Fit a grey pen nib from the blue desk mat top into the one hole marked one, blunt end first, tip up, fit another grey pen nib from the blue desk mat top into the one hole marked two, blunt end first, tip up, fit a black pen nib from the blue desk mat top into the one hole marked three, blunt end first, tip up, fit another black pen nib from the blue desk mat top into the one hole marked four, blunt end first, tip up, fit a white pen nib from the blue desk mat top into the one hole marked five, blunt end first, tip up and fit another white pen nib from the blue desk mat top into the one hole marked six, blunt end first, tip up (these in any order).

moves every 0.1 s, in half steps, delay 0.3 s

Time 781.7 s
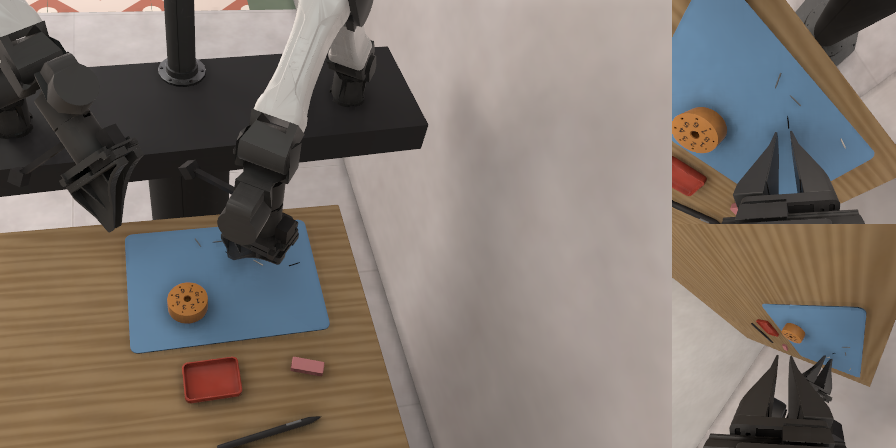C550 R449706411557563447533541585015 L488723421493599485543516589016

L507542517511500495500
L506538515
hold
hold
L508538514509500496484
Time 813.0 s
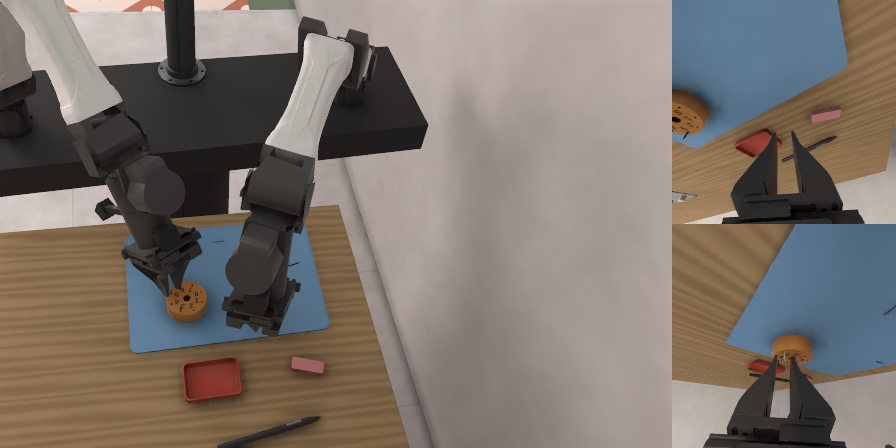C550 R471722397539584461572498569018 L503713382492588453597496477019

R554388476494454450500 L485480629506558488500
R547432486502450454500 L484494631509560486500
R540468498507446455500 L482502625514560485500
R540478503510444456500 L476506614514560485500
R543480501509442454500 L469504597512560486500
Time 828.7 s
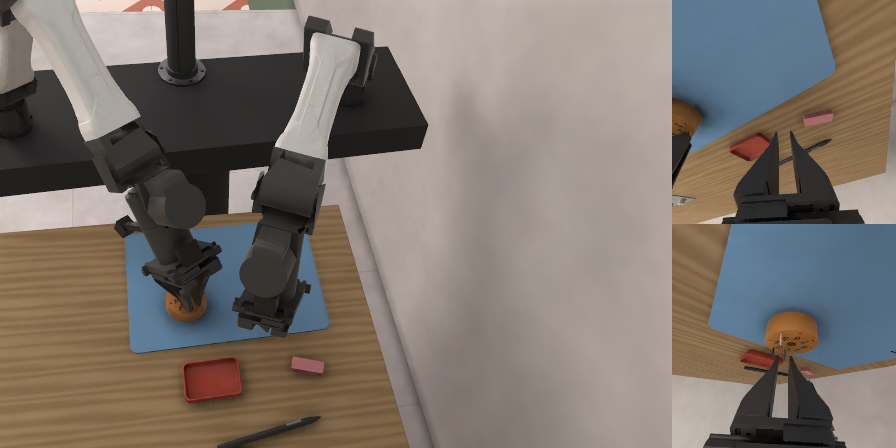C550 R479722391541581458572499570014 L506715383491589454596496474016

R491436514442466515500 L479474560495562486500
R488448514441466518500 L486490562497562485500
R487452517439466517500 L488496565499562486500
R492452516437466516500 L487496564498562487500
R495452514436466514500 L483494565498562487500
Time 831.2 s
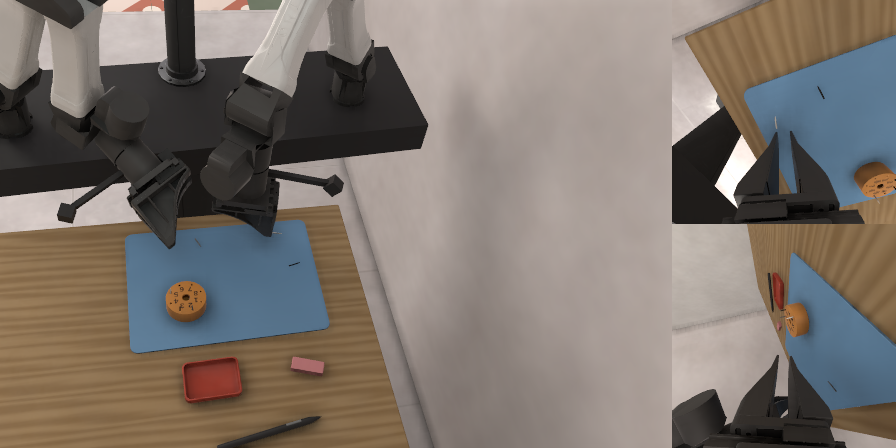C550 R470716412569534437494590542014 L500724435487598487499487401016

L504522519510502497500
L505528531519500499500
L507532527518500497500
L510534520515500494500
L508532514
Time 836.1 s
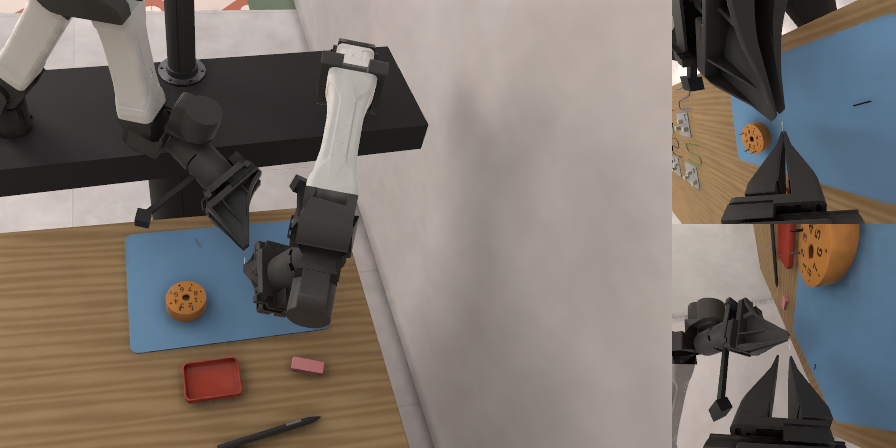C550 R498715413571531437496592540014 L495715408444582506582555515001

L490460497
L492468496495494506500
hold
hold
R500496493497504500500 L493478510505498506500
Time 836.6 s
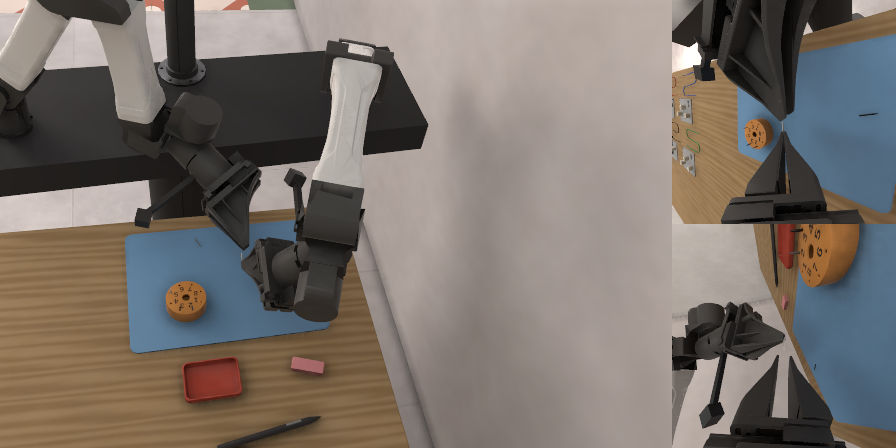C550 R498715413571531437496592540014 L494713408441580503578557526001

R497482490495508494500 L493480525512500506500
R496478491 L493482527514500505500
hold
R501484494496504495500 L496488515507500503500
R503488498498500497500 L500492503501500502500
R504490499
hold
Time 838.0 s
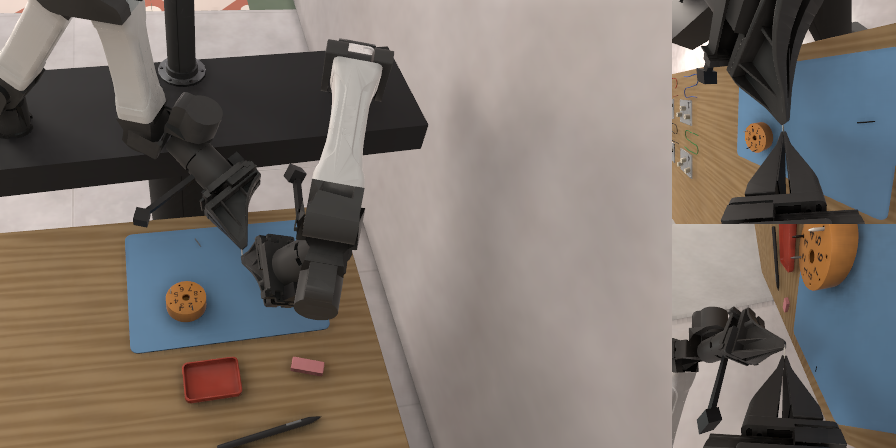C550 R497714412570530435497592539001 L494712410440580506578556529001

L499492498498500501527
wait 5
R495496504500502500500 L505484496496500501500
R483504510506506505500 L517470490490498497500
R472508516515512507500 L533474481486500491500
R460510519525518504500 L548492470486504481500
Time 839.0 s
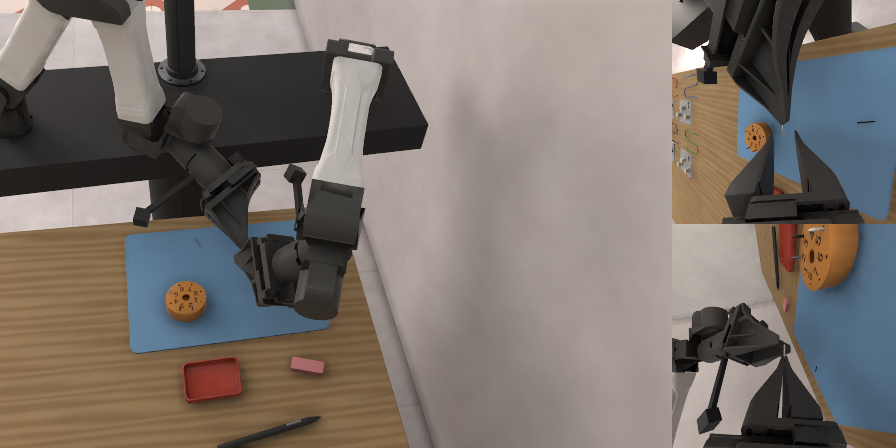C550 R497714412570530435497592539001 L494712410440580506578556529027

R460498517535526497500 L552502455482510471500
R464482504541530488500 L543502437473516466500
R466476495545534484500 L532516432467520462500
R470480492550534484500 L525540440469520458500
R471484491553532484500 L522542442467520457500
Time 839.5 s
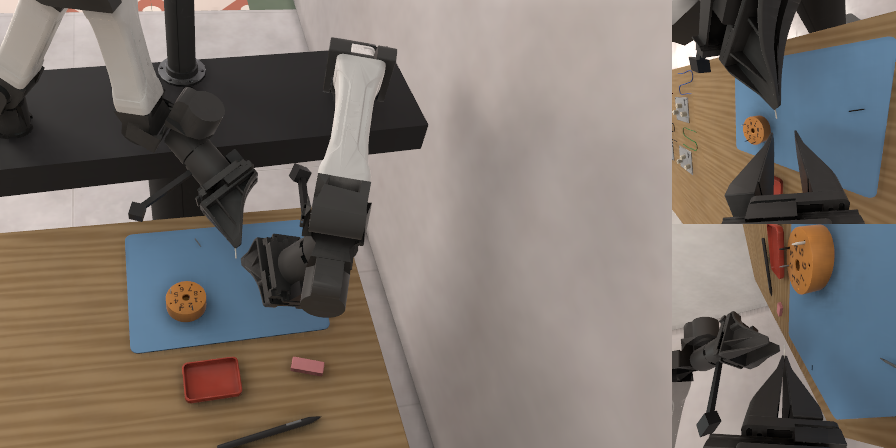C550 R494715414566536434498588547001 L498709406445583500581554524027

R472488488554534486500 L515528435461522457500
R469494491554532486500 L512504427452522458500
R466496495555532487500 L511480420448520459500
R466496495555532487500 L513472419443520460500
R466494495555532484500 L513470419443518460500
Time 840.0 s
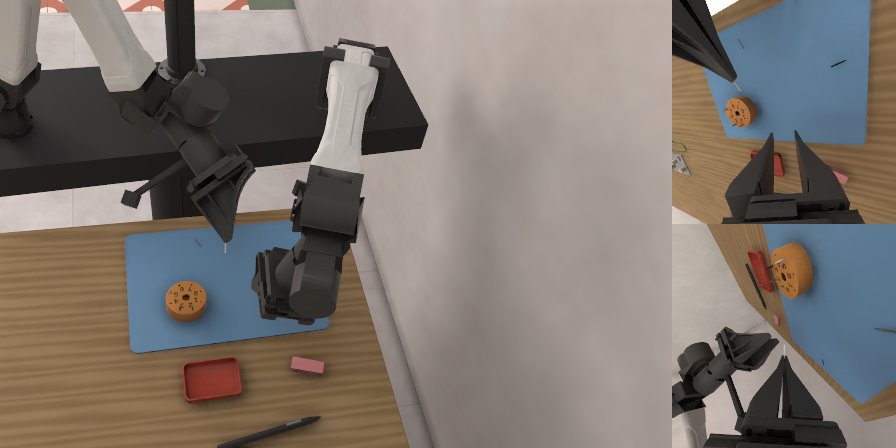C550 R490711412559546434515574566001 L501711396462591487592540507027

R468490494555532484500 L511466420443518460500
R471488494554532483500 L508464430445518461500
R472488496554532483500 L505468442450516465500
R475490496554532483500 L504472450455516468500
R475500496555532484500 L502472459461514474500
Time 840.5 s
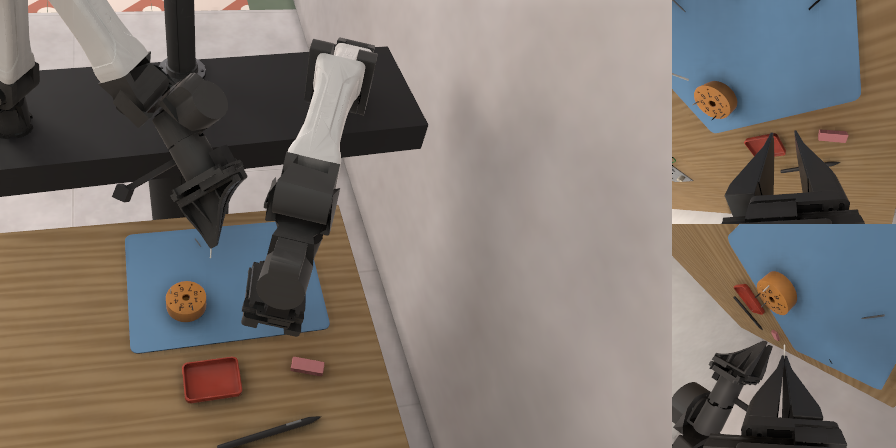C550 R484711409551560438533553579001 L502712386479593469598519490027

R473514497558532488500 L501472464468512479500
R474522494556532489500 L503474473474510484500
R476526490555532487500 L503474483
R478530486551532488500 L503472488
R479534485546528489500 L501464487484504495500
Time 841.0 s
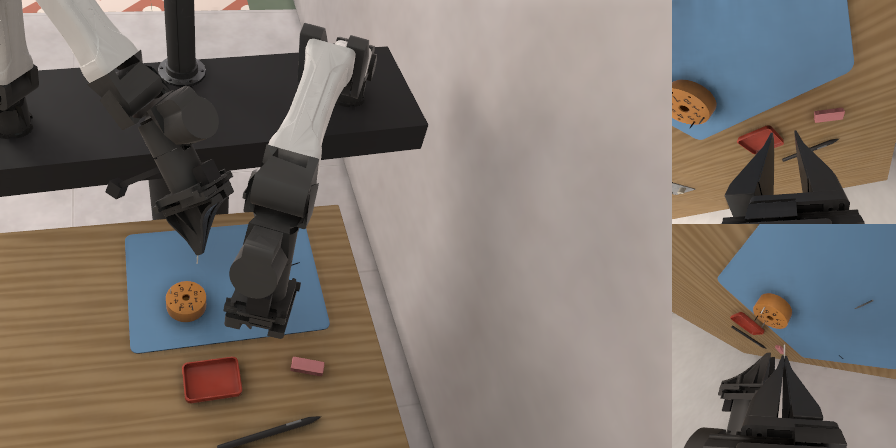C550 R479711406545572448551528582001 L502713381490589455598502480027

R484532482537524490500
R494530482528520487500
R496532488520514490500
R491542501516510495500
R490542510514506499500
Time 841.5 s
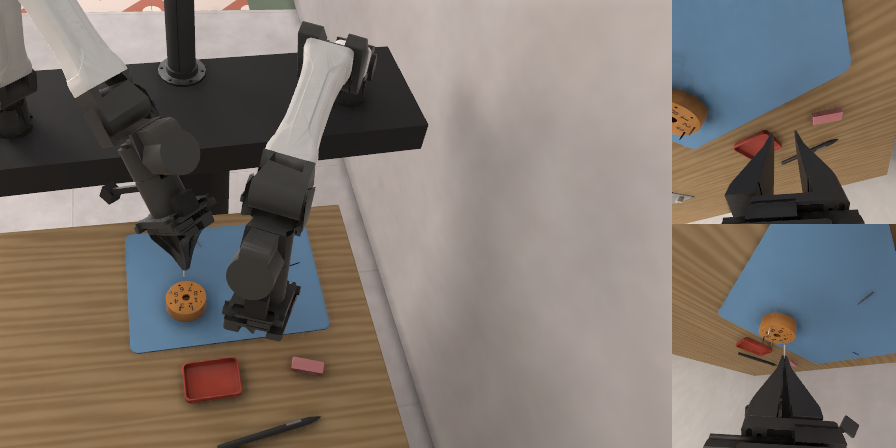C550 R475715401542580458565506576001 L503714381492588453598498479027

hold
hold
hold
R492522506
R492514506504500502500
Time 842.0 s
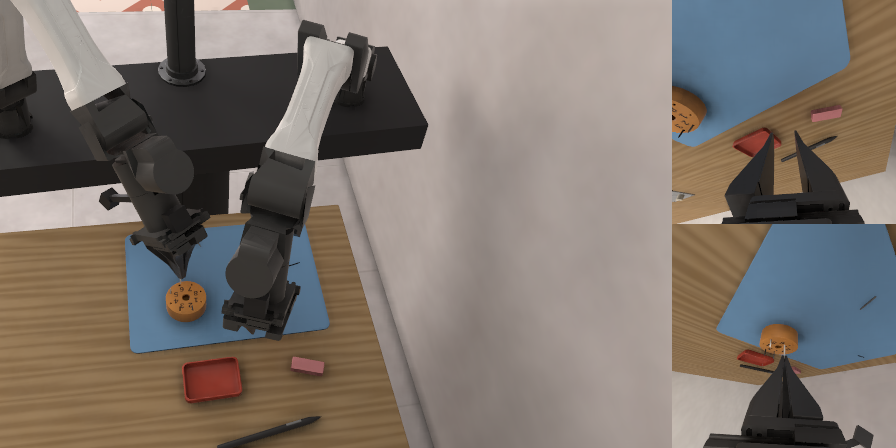C550 R474719401542582462568500573001 L503714380492587452598497479027

R491502504499494506500
R491496504497490507500
R491494504
R494494505496492505500
R500490500497496500500
R503490498498500497500
hold
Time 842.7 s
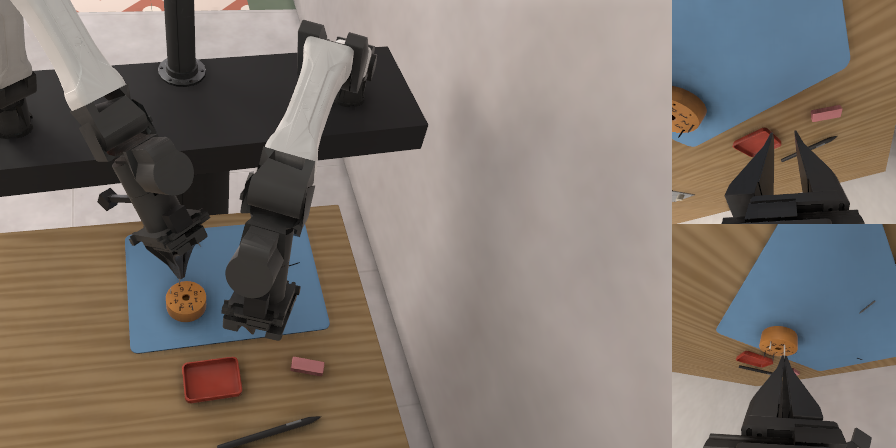C550 R473719402542583462566501575001 L503714380492587452598497479027

hold
R511486492492496496500
R513484488489492495500
R511486492492494496500
R506490495496498498500
R503492500
R503494500
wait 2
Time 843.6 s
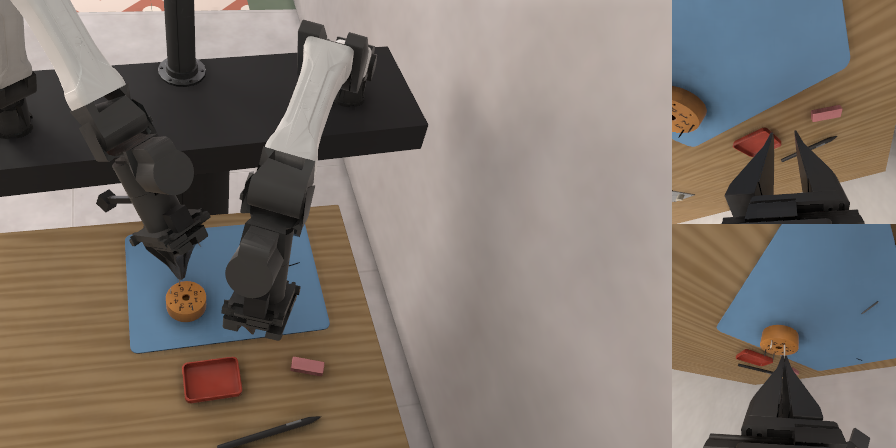C550 R474719401542582462565502576001 L502714380492587452598497479027

R498496504501500502500
R495498506502500503500
R498496504501500502500
R501494502500500500500
R503492498499500498500
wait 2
R502504499501500502500
R500516500502500503500
R500524503504500505500
R499528506506500505500
R497532507
R496530505506500505500
R495534506
R493538507507500507500
hold
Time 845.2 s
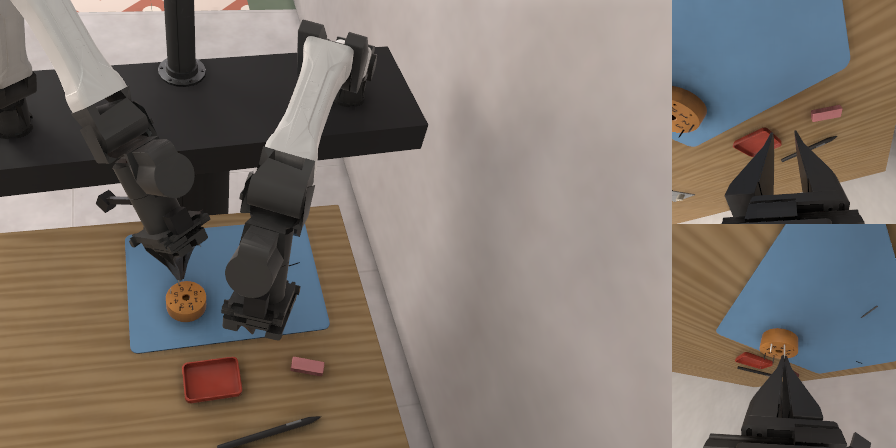C550 R473720402541583463565502576001 L502714380492587452598497479027

R493536507
R496524505505500504500
R498514504502500503500
R501512504
hold
hold
R504492499499500498500
R509474499495500494500
R512466496
R511462495493500493500
R511462495
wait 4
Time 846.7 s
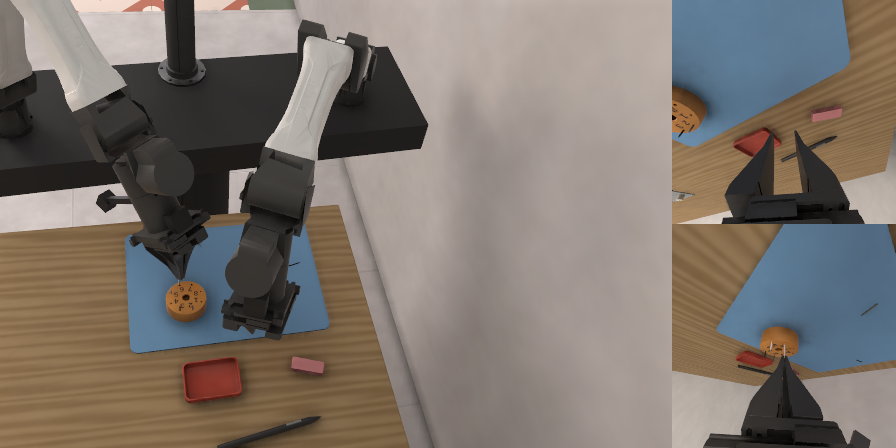C550 R474719401542583462565502576001 L502714380492587452598497479027

R511480492495500494500
R515484489494500492500
R510488490495500494500
R507490493498500497500
hold
R505492496
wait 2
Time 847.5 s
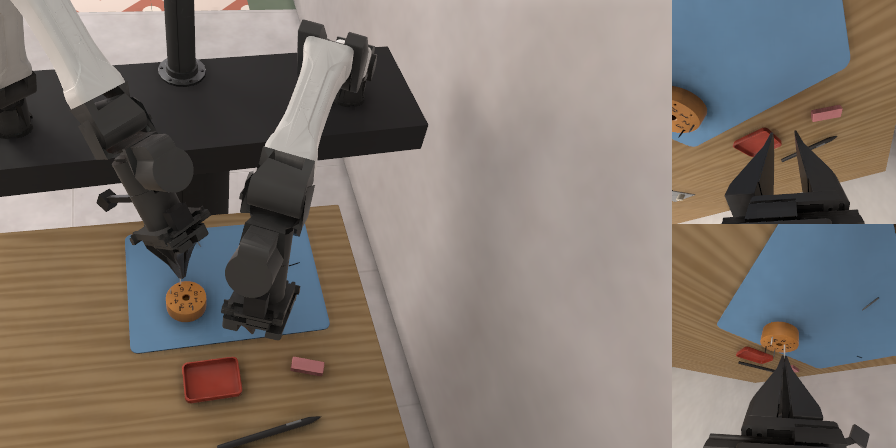C550 R474718401543581461565502576001 L502714380492587452598497479027

R500496503501500502500
R495498506502500503500
R498496504501500502500
R501494502500500500500
R503492498499500498500
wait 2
R501506502501500502500
R496522505504500505500
R495528506505500506500
R493534507
R491540509507500507500
R491538509507500507500
R491536509507500507500
R490538510
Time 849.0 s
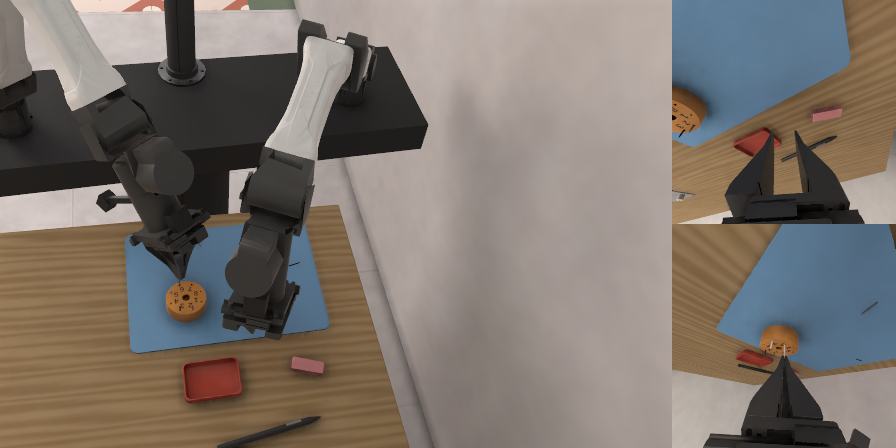C550 R474719401542583462565502576001 L502714380492587452598497479027

R490534510
R491528509
R493514507502500503500
R495504504501500502500
R495502504
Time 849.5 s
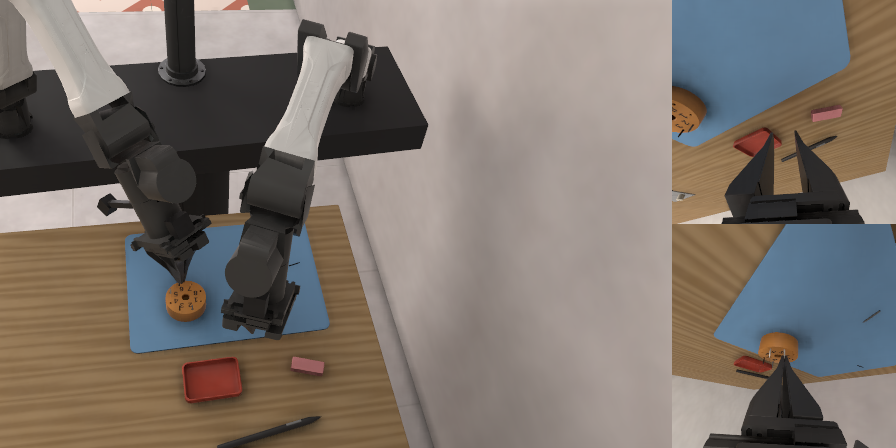C550 R473722402541584463565502576001 L502714380492587452598497479027

R495500504
hold
hold
R496502505501500502513 L498468494492502499488
hold
hold
R495502504
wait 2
R496492501498498501500 L496464505494510499500
R495474496493498500500 L496458525500524497500
R495454494484492502500 L498454548507540493500
R495432489471486504500 L502454570512552489500
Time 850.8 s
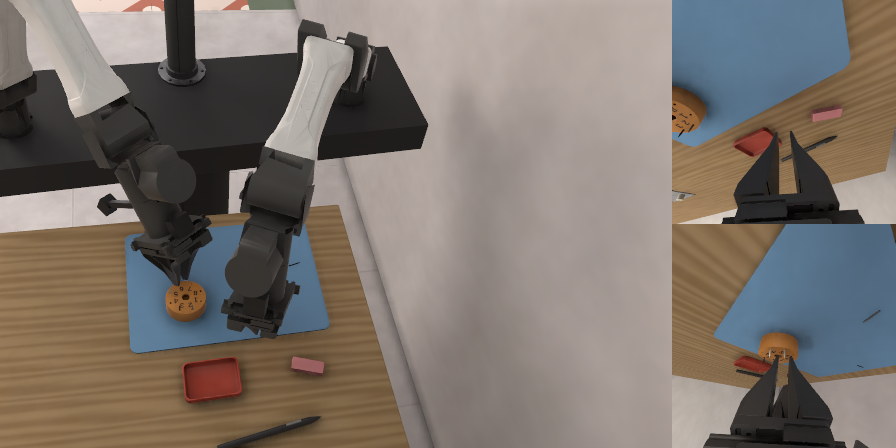C550 R473722401541584463565502576014 L502714380492587452598497479015

R501416487457478506500 L507458584512560486500
R509416489448474506500 L510470592514562485500
R514432492444470508500 L511482593514564482500
R516452495441468511500 L510494592514564482500
R515464494439468512500 L512502588513564483500
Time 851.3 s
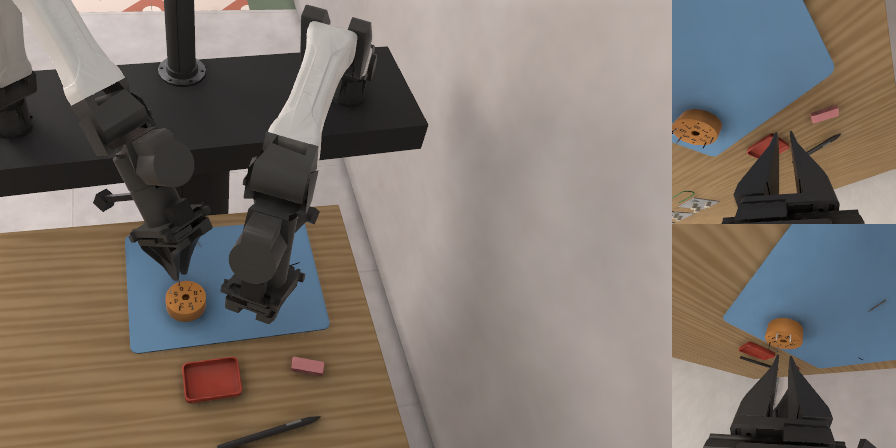C550 R474714400543579457562509578014 L504711387488590458592494461015

R514466495437468511500 L512508585513564483500
R516464495435466510500 L512508578509562486500
R518458494434466508500 L505508565503562488500
R518464494434466508500 L501510556500558490500
R518480497437466511500 L498516551499552491500
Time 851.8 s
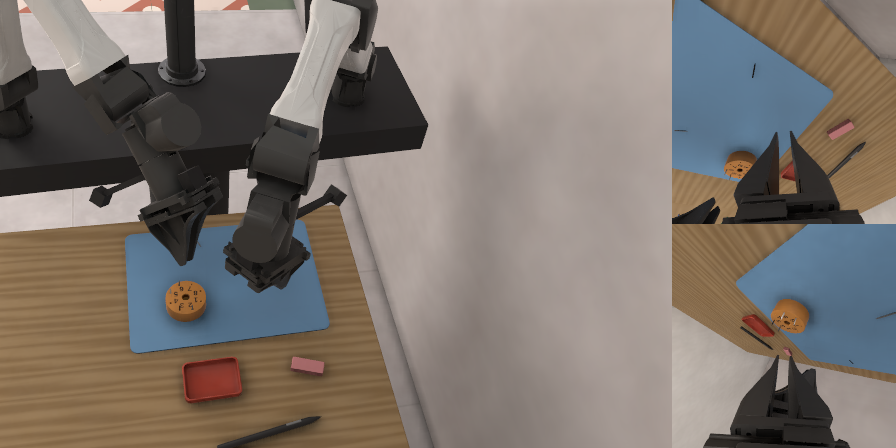C550 R476710402547569445545535582014 L507714403487595472574491434015

R517488500437466511500 L498522541500544493500
R518490501437466511500 L501530536500536493500
R518490501438466510500 L503536528501526494500
R517490503438466510500 L501540522504518495500
R519490506440464509500 L498534514502512496500
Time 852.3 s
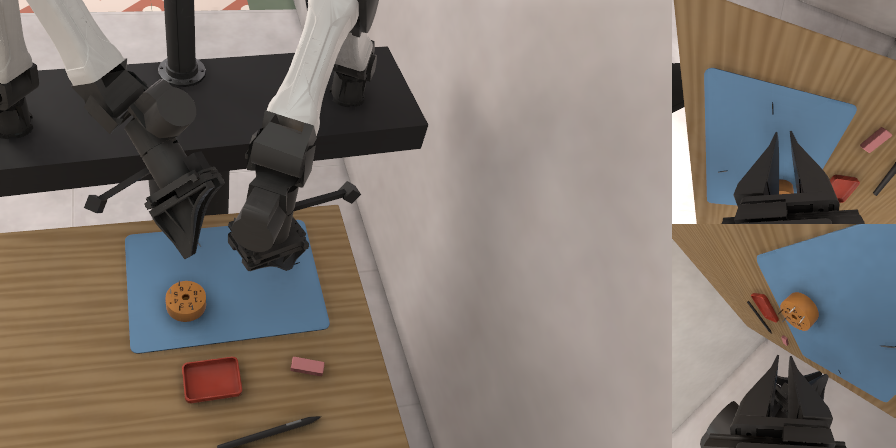C550 R477710404555555437526561575014 L509720415488598483553492416015

R521490509441462508500
R522496514447464509500
R517502517453466510500 L498518504502506499500
R513506518460470509500
R509508516469476508500 L501516504503504498500
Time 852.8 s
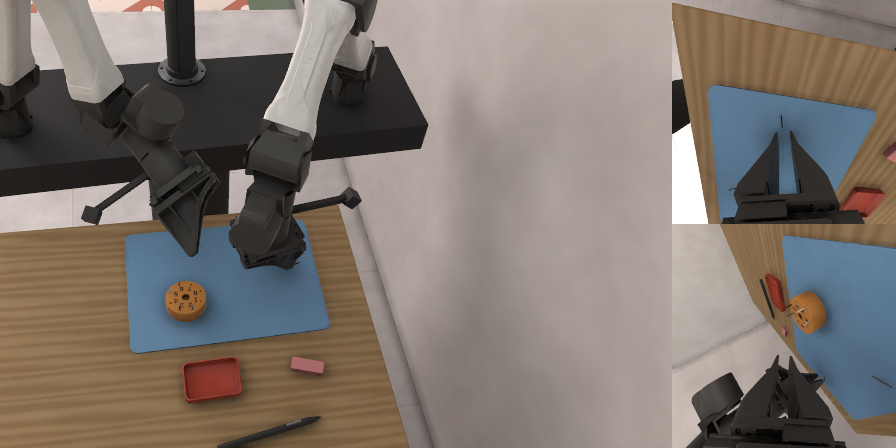C550 R479712406563541434507581558014 L509725419489598486547493412015

R505506514476480505500
R505504511482486503500
R505500511
hold
hold
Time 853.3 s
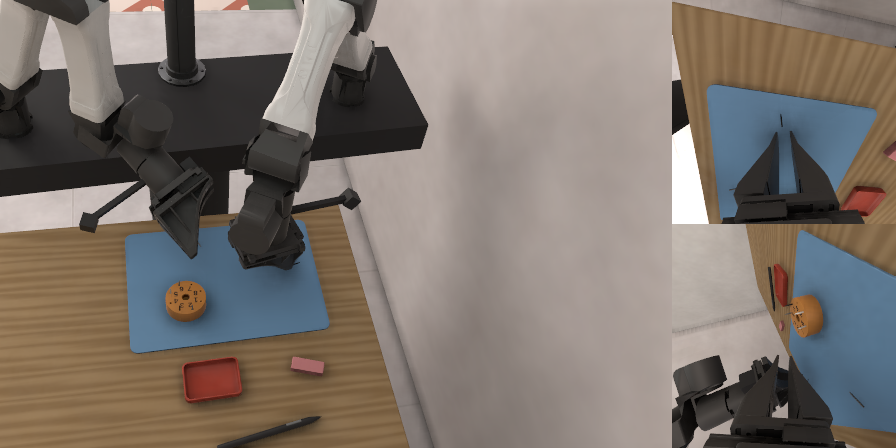C550 R479716408569535436495590544014 L509725418489598486546493412015

hold
hold
L510516510505500494500
L518518514509498489500
L519520516
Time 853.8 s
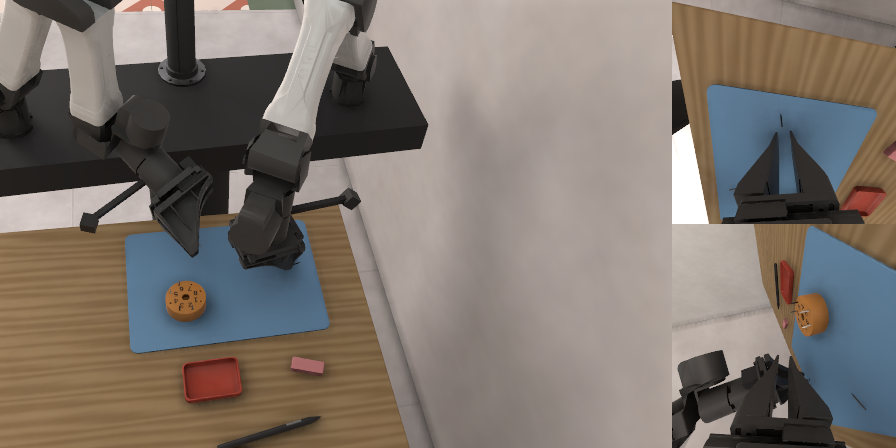C550 R479715408570532436495592540014 L509725418489598486546493412015

L519524516511498487500
L511528515510498493500
L505532511509500496500
L503534510510500497500
L504534512
hold
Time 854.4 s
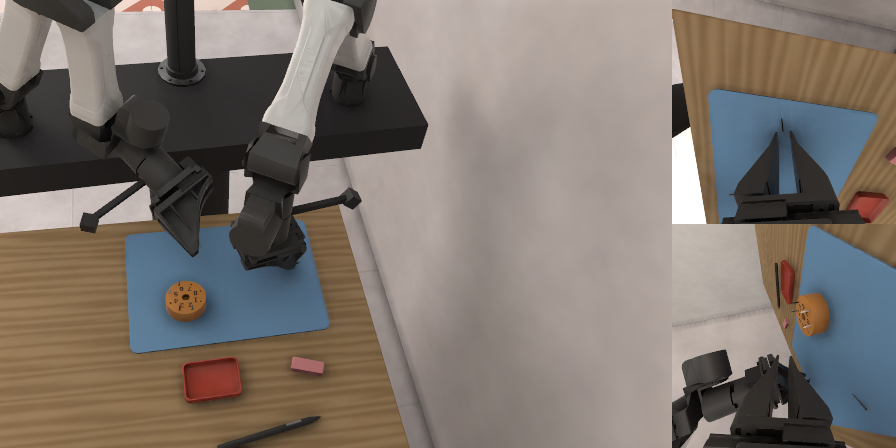C550 R479715408570531436495592540014 L510726420492599488546493412015

L503528510
hold
hold
L503528510508500497484
hold
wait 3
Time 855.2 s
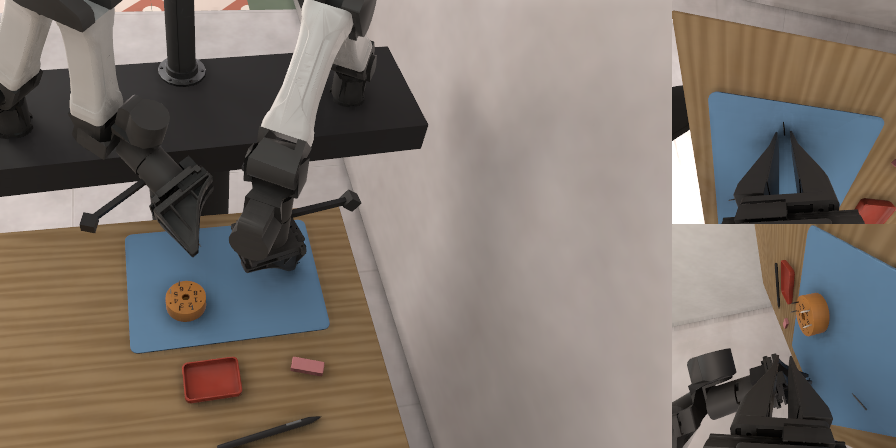C550 R479715408570531436495592540014 L511728420492599490546494412007

hold
L501492512504496502500
L499464516504492505500
L494458519511480509500
R503510510501496504500 L488460521521470512500
R516514515502502506500 L479456505527458517500
R536516523504508509500 L472454486527448520500
R566514533503508508500 L473470483532444521500
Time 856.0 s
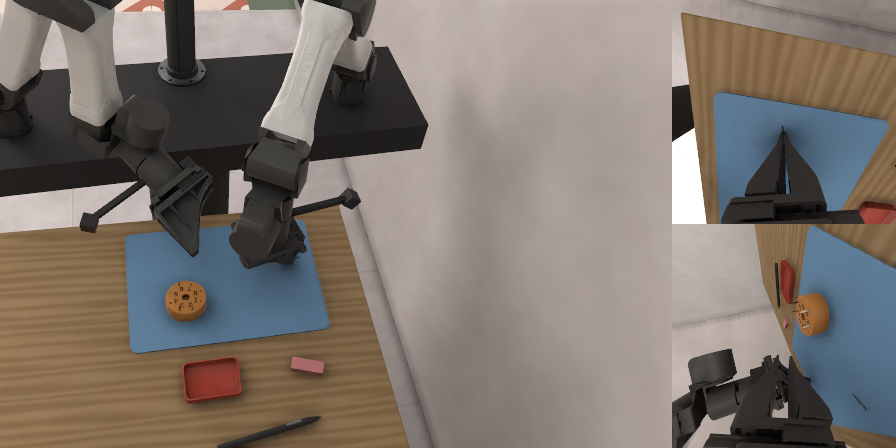C550 R479715408570531436495592540014 L511727421492599491548496412001

R593506536502506503500 L476492498540442521500
R589508527503504500500 L477502509544442520500
R571516515502504503500 L476500508544442520500
R542522497504504505500 L472494503541442519500
R522524486502502506500 L472492498540442521500
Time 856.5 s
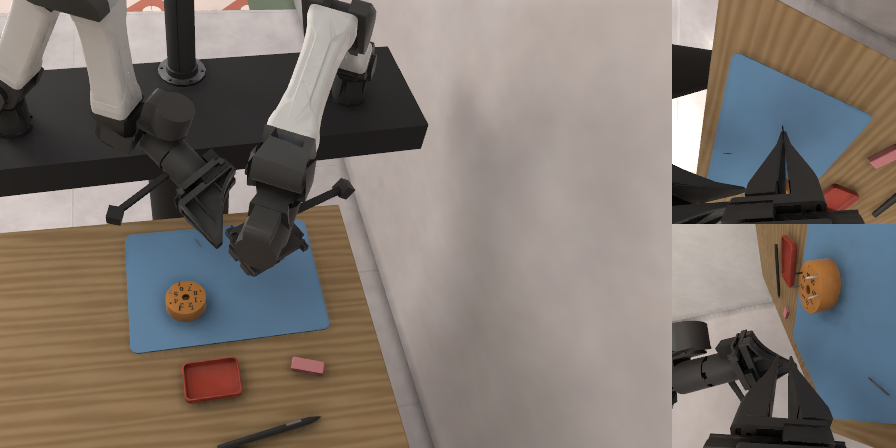C550 R490713413571530437495592539014 L507719416482598497568511427001

R509522486 L473494497540442521500
L473496497540442521500
L473498497540442521500
L473500497538442522500
L472498496539442523500
